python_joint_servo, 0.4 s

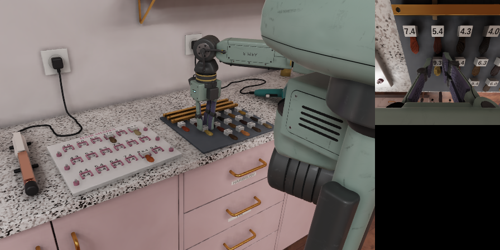R joints 71 104 -87 104 -75 90 37, 691 -147 33, 0 1 -100, -6 -100 -1, 21. Torso joints 564. Base. Camera 0 416 476, 73 -52 -45, -58 -82 1
arm.servo_j([1.238, 1.816, -1.515, 1.816, -1.311, 1.564, 0.645])
arm.gripper.move(0.021)
torso.move(0.564)
base.move(0.000, 0.000, 0.000)

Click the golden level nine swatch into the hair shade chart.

arm.servo_j([1.187, 1.865, -1.468, 1.789, -1.252, 1.603, 0.684])
arm.gripper.move(0.012)
